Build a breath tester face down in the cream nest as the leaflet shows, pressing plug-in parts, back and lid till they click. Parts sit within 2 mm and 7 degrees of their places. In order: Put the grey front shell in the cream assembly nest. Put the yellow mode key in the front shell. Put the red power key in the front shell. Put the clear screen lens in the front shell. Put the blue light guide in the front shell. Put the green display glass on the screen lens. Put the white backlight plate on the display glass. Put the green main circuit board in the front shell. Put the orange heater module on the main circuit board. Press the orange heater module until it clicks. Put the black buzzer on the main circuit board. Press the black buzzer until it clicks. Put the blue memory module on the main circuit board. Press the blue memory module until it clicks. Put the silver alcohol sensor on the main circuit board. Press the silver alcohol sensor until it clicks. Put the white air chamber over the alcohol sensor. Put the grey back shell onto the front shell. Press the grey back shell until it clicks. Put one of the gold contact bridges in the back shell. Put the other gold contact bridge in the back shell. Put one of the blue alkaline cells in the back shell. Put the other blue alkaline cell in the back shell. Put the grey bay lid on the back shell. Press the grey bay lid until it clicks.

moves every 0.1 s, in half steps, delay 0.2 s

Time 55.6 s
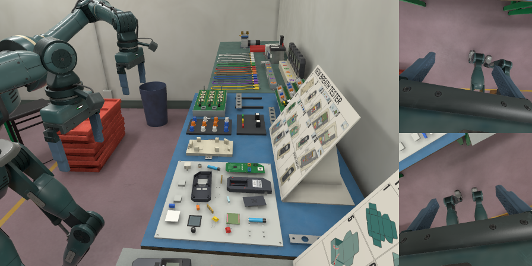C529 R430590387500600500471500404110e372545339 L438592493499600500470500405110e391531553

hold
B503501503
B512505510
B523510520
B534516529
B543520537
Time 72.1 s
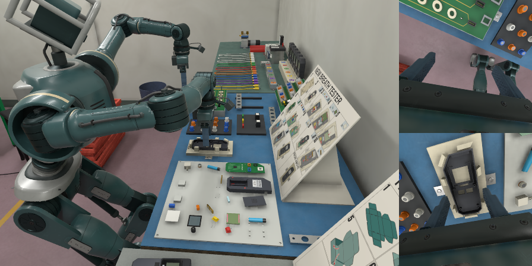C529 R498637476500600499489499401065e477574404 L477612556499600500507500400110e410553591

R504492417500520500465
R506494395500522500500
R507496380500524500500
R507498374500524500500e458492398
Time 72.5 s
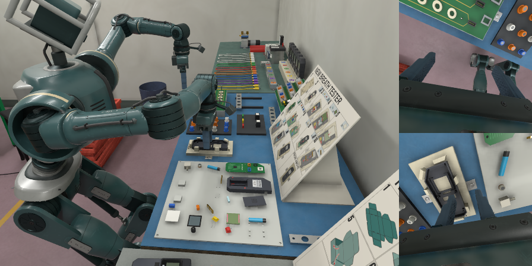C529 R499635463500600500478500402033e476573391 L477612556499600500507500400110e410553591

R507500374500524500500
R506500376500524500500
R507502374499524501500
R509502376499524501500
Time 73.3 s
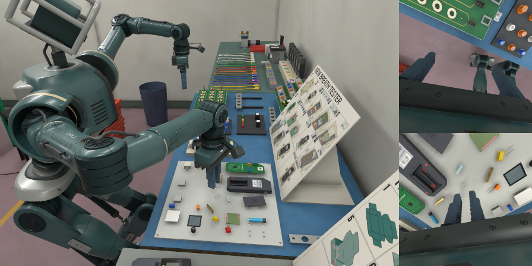C529 R502635408500600500444500417016e453575351 L477612556499600500507500400110e410553591

R504510434499516501500
R502514456500512500500
R501518476499506499500
R501512490
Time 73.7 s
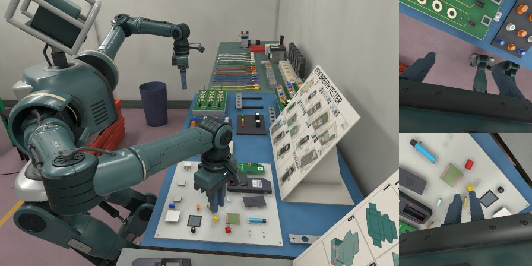C529 R504637389500600500433500426016e444577343 L477612556499600500507500400110e410553591

R500504497500502500500
R500500500
hold
hold
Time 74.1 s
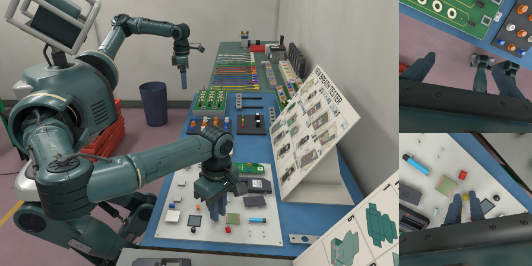C529 R504639386500600500431500428016e442578342 L477612556499600500507500400110e410553591

hold
R497508508
R493518516
R493520510
R497514503
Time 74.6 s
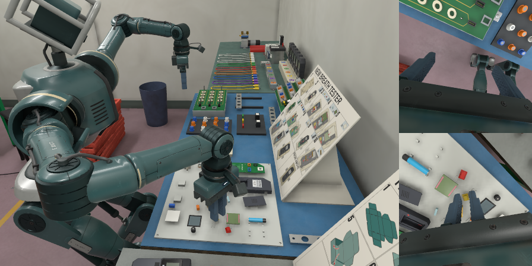C529 R504640387500600500430500428016e442578342 L477612556499600500507500400110e410553591

R500508500
R500506500
hold
hold
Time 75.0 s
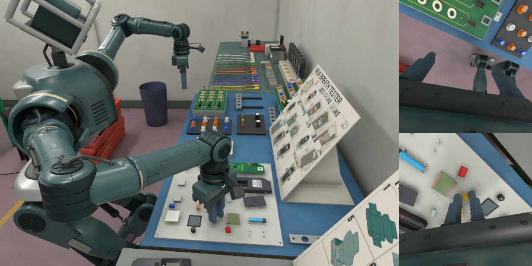C529 R503643388500600500430500428016e443579343 L477612556499600500507500400110e410553591

hold
R500500500500500500491
hold
hold
hold
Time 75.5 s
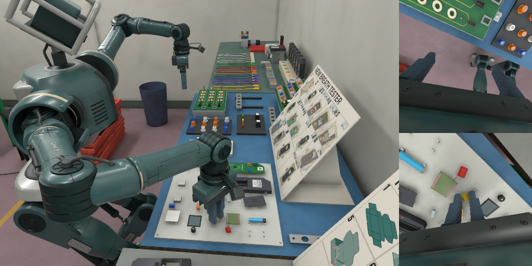C529 R503644388500600500430500428011e443579343 L477612556499600500507500400110e410553591

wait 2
R500482506500502500500
R500464514500504500500
R498464544500514500500
R497472576500526500500
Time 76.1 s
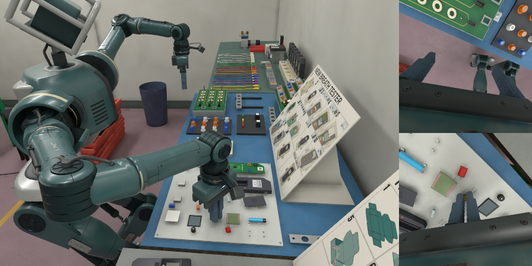C529 R503642388500600500430500429007e443579343 L477612556499600500507500400110e410553591

R496480603500532500500e552478544
R494486619500534500500e561478555
R495490626500536500500e565478568
R494494627500536500500
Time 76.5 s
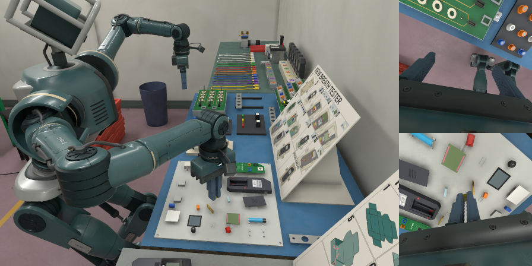C529 R502636404500600500419500441007e450575349 L477612556499600500507500400110e410553591

R494496627500534500500
R494500627503534500500
R495500629501534499500
R495502626501534499500e544490606
